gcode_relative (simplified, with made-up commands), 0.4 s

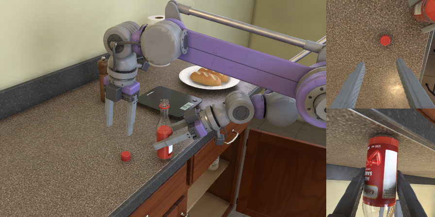R 630 254 969, 73 50 -47, -57 82 0, 46. L 695 340 1035, 14 3 -99, -98 -15 -14, 53. Camera 209 784 1455, 53 -69 -49, -79 -61 0

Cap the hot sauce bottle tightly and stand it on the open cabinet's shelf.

T1 G91 G1 X0.2 Y-3.9 Z-3.6 A0.1 B-0.1 C-0.1 S35.5
T2 G91 G1 X6.5 Y-16.2 Z-52.5 A-0.8 B3.7 C2.4 S53.0
